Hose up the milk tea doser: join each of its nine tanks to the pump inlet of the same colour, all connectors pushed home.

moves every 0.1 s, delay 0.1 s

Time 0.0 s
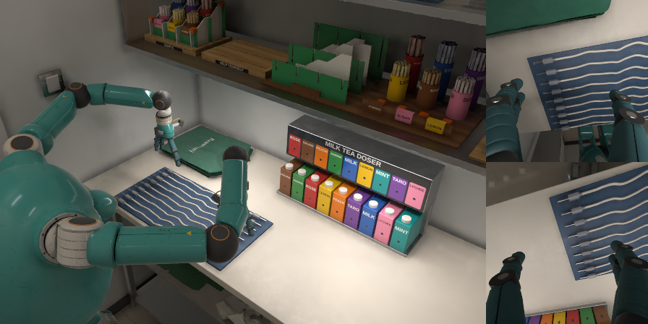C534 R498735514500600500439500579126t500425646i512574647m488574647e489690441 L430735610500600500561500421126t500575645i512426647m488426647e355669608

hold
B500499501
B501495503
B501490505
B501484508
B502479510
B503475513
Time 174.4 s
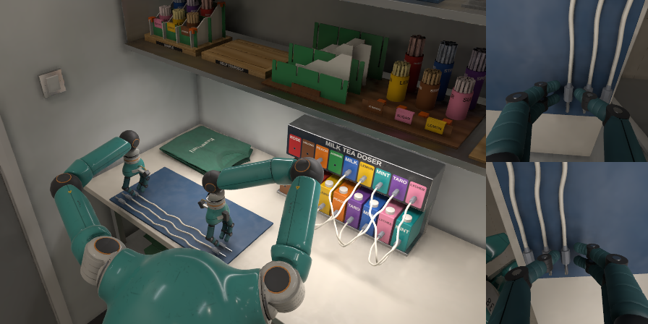C534 R485761519506600496563499578020t500481646i512518646m488518647e548678498 L400762587496600505437501423021t500520645i512482647m488482647e367706518

R501510502 L501509501
L501507501
hold
Lt500499500i500501500m500501500
Lt500492498i500506498m500506498
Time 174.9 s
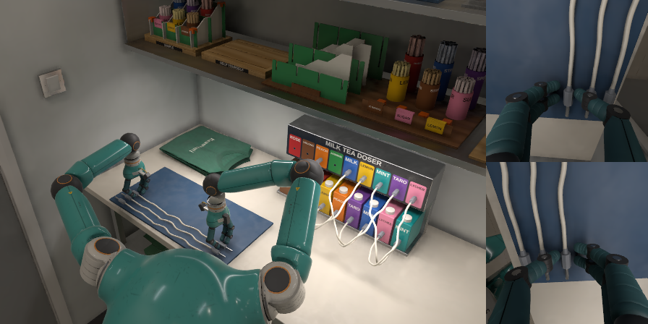C534 R485763519505600497563499578020t500481645i512518646m488518647e548680498 L400764587495600505437501423021t500519645i512482646m488482647e368707518

Rt500502500i500498501m500498500 Lt500485494i500511496m500511496
Rt500506498i500496499m500495498 Lt500483493i500513495m500513495
Rt500513495i500491497m500490496 Lt500488495i500509497m500511496
R500505500t500518493i500487496m500486495 Li500509498
Rt500514494
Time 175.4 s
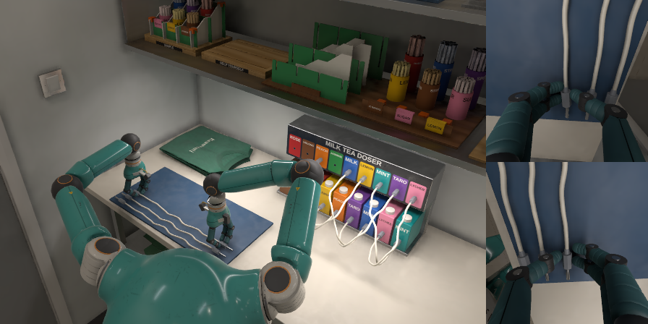C534 R485763519505600497563499578012t500486644i512515645m488514645e549680498 L401764588496600505437501423009t500513642i512488644m488486645e368707518

Ri500491497 Lt500488495
Rt500513495i500491497 Lm500511496
hold
hold
hold
R503497503500499499500 L502496503500502500500
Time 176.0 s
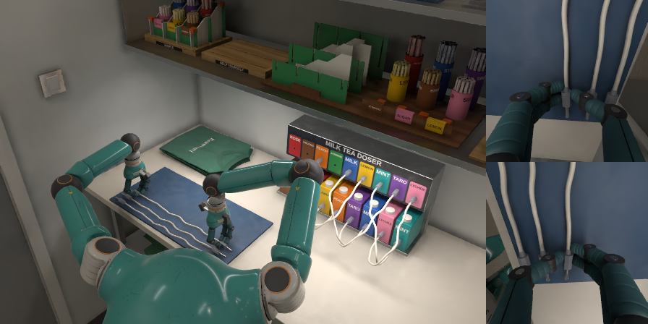C534 R485763519506600497563499578008t500488643i512512645m488514646e548680498 L401764588496600506437502423008t500513643i512489644m488486645e368707518

R506488506502497499500 L505486507500505498500
R508477510503496500500t500514494i500490497m500486495e507486491 L509472512500507496500
R510470510504495500500t500509496i500494498m500490497 L512463513500509495500
R512465512505493499500 L516459511501511493500
R513465512506492499500i500493498 L521460506502512492500
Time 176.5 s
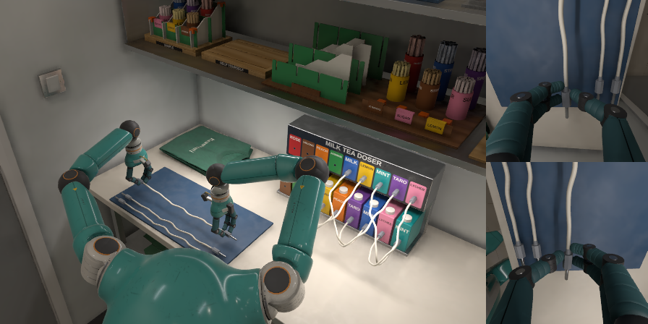C534 R489753523506600503557494582009t500488644i512512645m488514646e551675495 L405751593503600506428506431008t500513643i512488645m488486645e373704521

R514465510507490500500 L528463497502512491500
R515468507507488500500 L534470486502513491500
R514473503507488499500e516488483 L537476479502513490500e492492495
R513477500507488500500e516489483 L537480475502512490500
R512481497507488500500 L537484472502511490500
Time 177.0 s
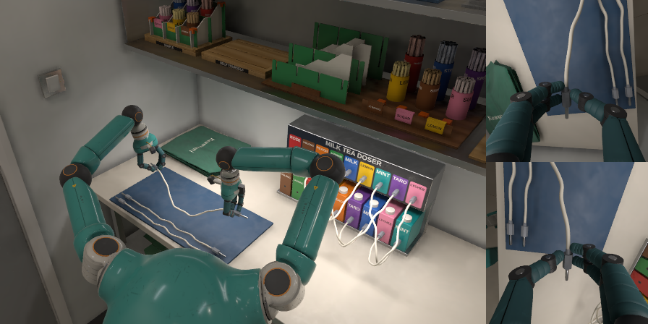C534 R496735528505598517539483590009t500488644i512512646m488514646e560669487 L423734587523597506416523450008t500513643i512488645m488486645e375699521

R511483496507487500500 L537487470503511490500
R511486495506487500500 L537490469502511491500
R511487494507488501500 L537490469502510491500
R511489493507488501500 L537492468502510491500
R511489493506487500500 L536492467502510491500
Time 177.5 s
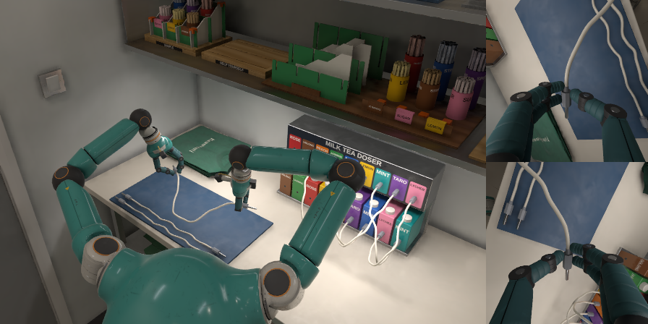C534 R503727525498595530517470594009t500488644i512512646m488514646e571667478 L445727571540591505413540470008t500513643i512488645m488486645e370699519

R510490493506487500500m500489496 L536493468502510491500
R510491492507487501500t500511496i500492497m500488496 L537493468502510490500e502500501
R511491492507488501500t500510496i500493497m500489496 L537493467502510491500
R511490492506488500500t500512495i500492497m500488496 L537492467502510491500
R510490492506487500500t500514494i500490496m500487495 L537492468502510491500
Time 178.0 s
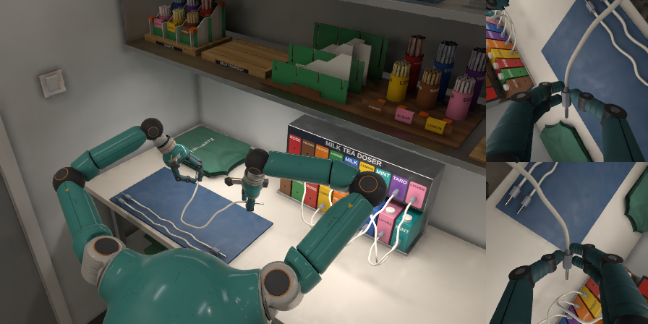C534 R508721521488591541494458591009t500487644i512512646m488514646e582670468 L465723552555583500417555488008t500513643i512489645m488486645e370700519

R510491493506487501500t500516493i500489495m500485494e518506477 L536494469501510491500
R510492494505489501500 L531495473501508492500
R507494495504492500500 L524496479501506494500
R504496496503494500500 L517497484501505496500
R503497498502496500500t500510496i500493498m500489496 L512497490501503497500
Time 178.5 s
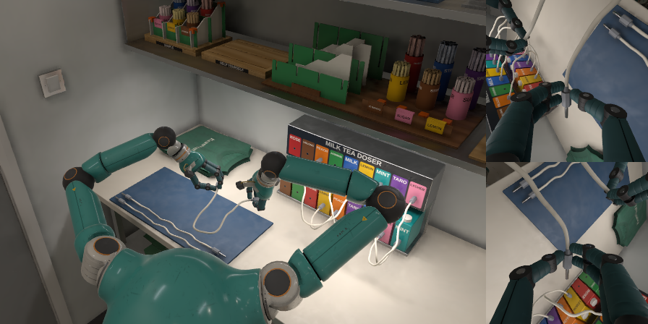C534 R513717518479586546476450583008t500488644i512512645m488514647e591673457 L482720538566575493425566502008t500513643i512489645m488486645e376703523

R502498499 L507498495500502498500
L502500498500501499500
Ri500493497 L499501500
hold
hold
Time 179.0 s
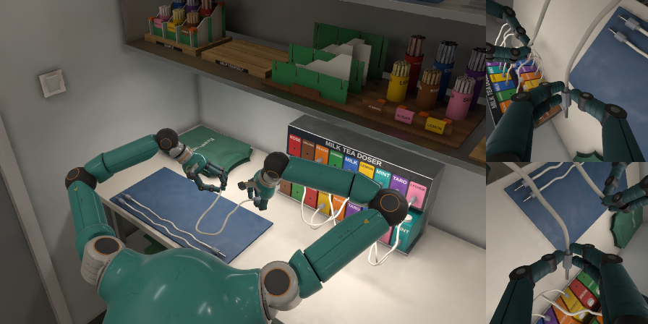C534 R513716518478586547474449582009t500487645i512512646m488514647e592674455 L485719535567573492427568504008t500513643i512489645m488486645e377703524

hold
B501500496
B505501484
B509502468
B513502453
B517502442
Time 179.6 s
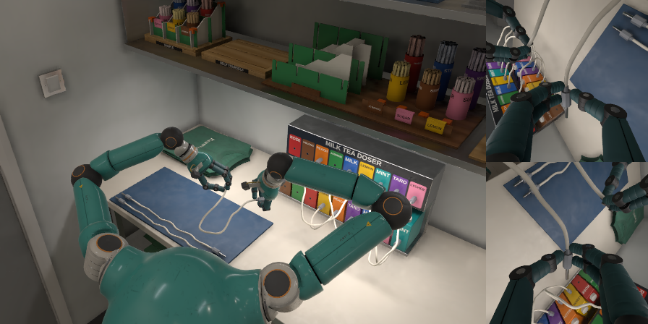C534 R518716517480586548478449583009t500487645i512511646m488514647e594674451 L490719536567573489427568508008t500513643i512489645m488486645e383703530

B519502435
B519503433
B517503437
B515502446
R500500499501500500500 B512501458
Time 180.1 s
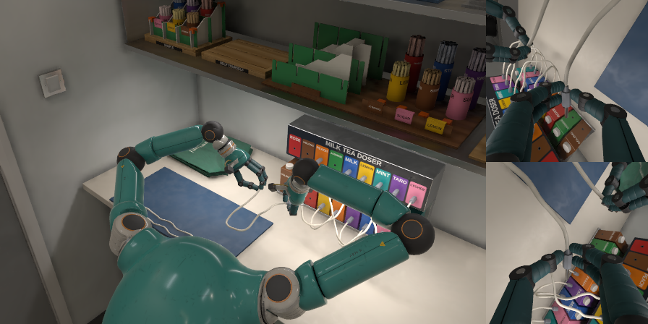C534 R542716512492586551499449586009t500487645i512511646m488514647e600674430 L519719537562573473431568525008t500513643i512489645m488486645e413703556

B507501474
R500500500500500500500
R498499499
hold
hold
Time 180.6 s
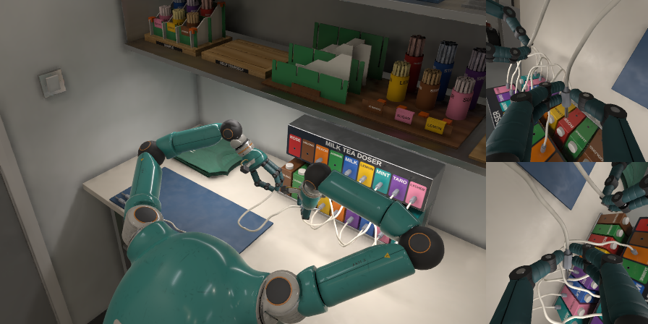C534 R550716508496585552506448585009t500487645i512511646m488514647e601674421 L529719535560573468433568531008t500513643i512489645m488486645e425703563

hold
hold
hold
R502497497502497499500 L500508500
R504495494503494499500 L500518500
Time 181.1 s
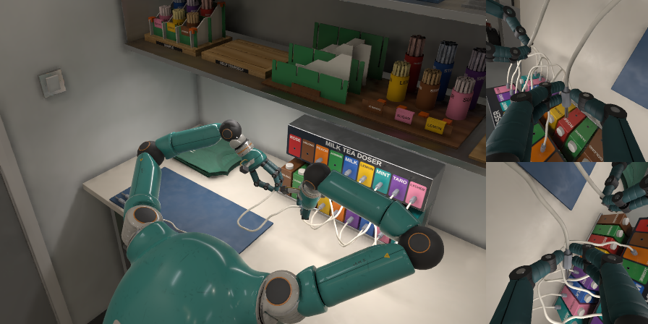C534 R550716508496585552506448585009t500487645i512511646m488514647e601674421 L529719535560573468433568531008t500513643i512489645m488486645e425703563

R506493491505490499500 L501527500
R507490490506487498500i500493497 L501534501
R511489492507486497500t500513494i500491496m500487495 L505538505500502499500
R515490497508485498500t500515494i500490496m500486495 L510539511500504497500
R523491509508484498500t500516492i500489495m500485494 L515535518501507495500e507523501
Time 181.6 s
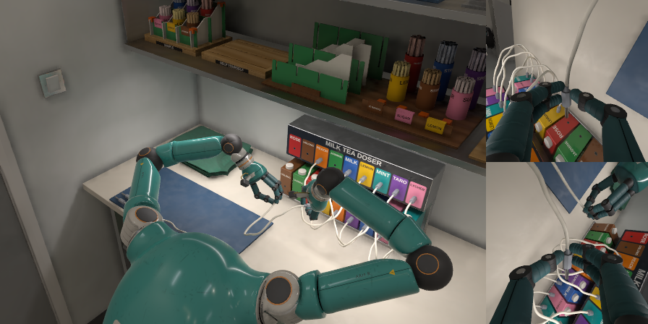C534 R553711504488580559487440579008t500487645i512511646m488514647e602679409 L530735536560573467434568532008t500513643i512489645m488486645e423712564

R531493522508485498500 L519531523501509494500e514523500
R535496532508488499500t500514494i500491496m500486495 L523528526501510494500e521525499
R535499536507490499500t500511496i500493497m500489496 L524525527501510494500e525523498
R531501534505492499500t500512495i500492497m500488495 L523521524501509494500e526519497
R528500531505494499500t500511495 L522515520501507495500
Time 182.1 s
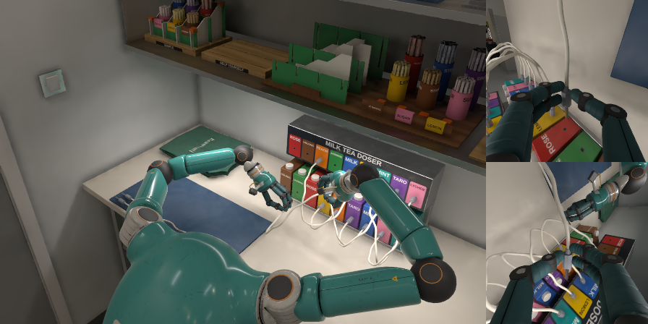C534 R569708517474571565468430564008t500488645i512512646m488514647e604684408 L541751548561567457448574542008t500513643i512489645m488486645e432725563

R522499526504496499500m500488496 L520509514501504497500
R517500520503497499500 L518504509500502499500
R512500514503498499500 L515501506
R509500509502498500500 L511500504
R505499506501499500500 L506500502
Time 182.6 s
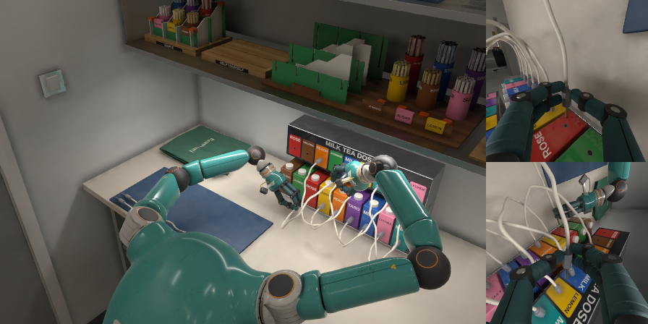C534 R580708530469567567462426556008t500488645i512512646m488514647e606685418 L552756555560564452455577546008t500513643i512489645m488486645e445729562

R503499504 L503500501
L501500500501500499500
hold
hold
hold
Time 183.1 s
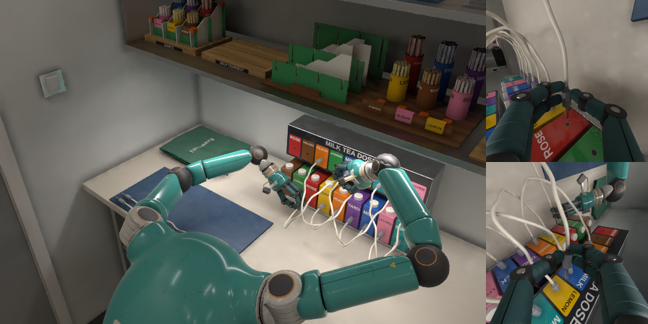C534 R582708532469567568461426555008t500488645i512512646m488514647e606686419 L553756556561564453456577547008t500513643i512489645m488486645e447729561

L502500503t500484493i500512495m500515495
L504500506t500474485i500520490m500523490
L506500507t500471483i500522489m500525488
L506500506t500471482i500523488m500525487
L505500505m500526487
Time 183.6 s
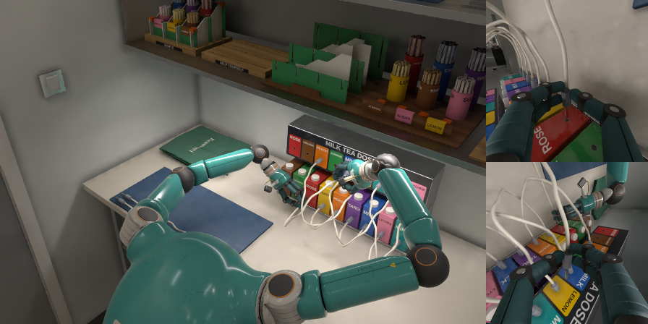C534 R582708532469567568461426555008t500488645i512512646m488514647e606686419 L555756558561564453456577547007t500512643i512489645m488487646e449729561

L503500505
L503500504
L503500503
hold
hold
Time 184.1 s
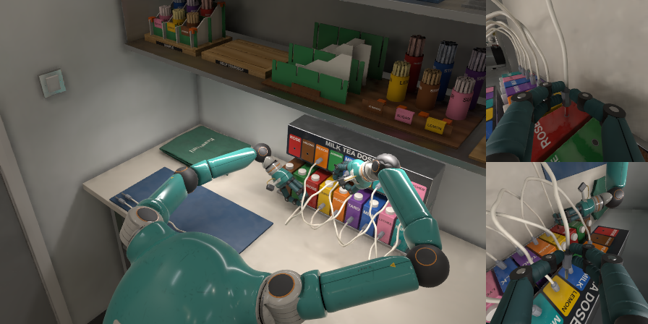C534 R582708532469567568461426555008t500488645i512512646m488514647e606686419 L557756560561564453456577547006t500511643i512489645m488487646e452729560

hold
L504499505t500466476i500528484m500531483
L508500510t500464474i500529483m500533481
L509500512i500530483
L509500513501498499500
L509500513
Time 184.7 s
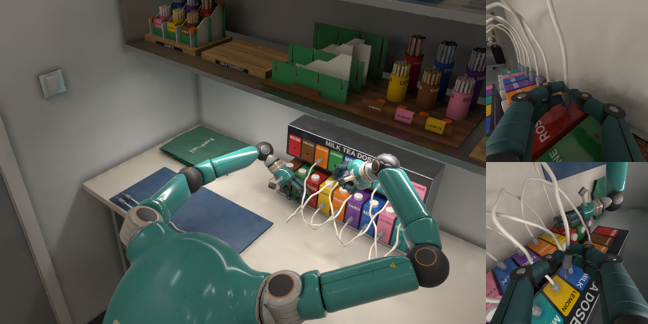C534 R582708531469567568461426555008t500488645i512512646m488514647e606686419 L559756563560564452456577547006t500511643i512489645m488487646e457728559

L510500516
L509500512
hold
L503502500500499500500
L500502495500500501500
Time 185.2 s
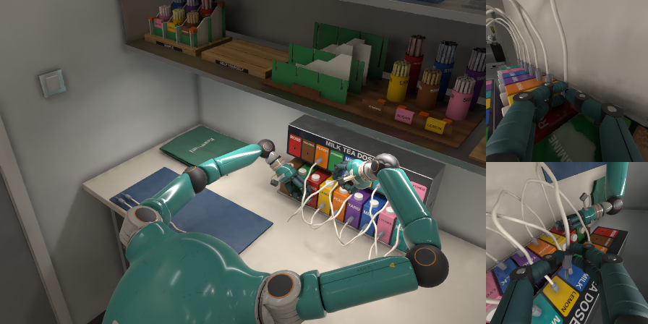C534 R581708531469567568461426555008t500488645i512512646m488514647e606686419 L561756567561564453456577547000t500506640i512492645m488489645e461726557

L499502494500501501500
hold
hold
L500501497500501500500t500470478
L499500499500500500500t500478486i500520489m500523488
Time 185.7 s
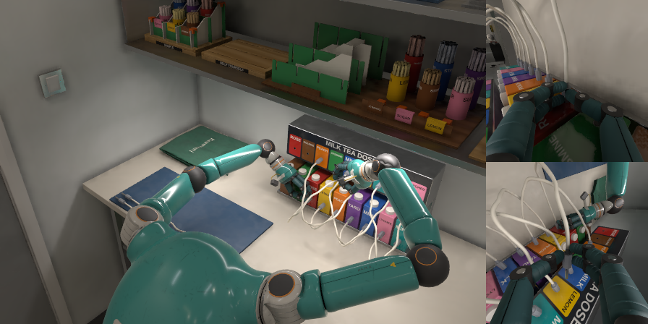C534 R582708532469567568461426555008t500488645i512512646m488514647e606686419 L561756567561564454455576547000t500506640i512492645m488489645e460727558

Lt500496499i500504498m500507497
L499500499t500511504i500492501m500494501
L500501499t500514505i500489502m500492502
L500501499t500517505i500488503m500490502
L493497498t500509502i500494501m500495501e490497505
